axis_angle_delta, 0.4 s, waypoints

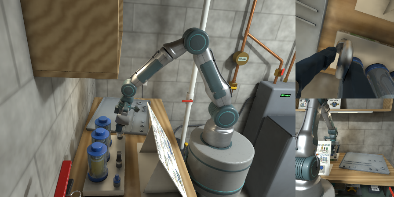R 526 223 98, 18 10 -98, -47 88 0, 21. Base. Camera 51 1014 720, 34 -84 -42, -91 -40 7

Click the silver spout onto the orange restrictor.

position: -0.1 0.2 6.5
base: 0.0 0.0 0.0
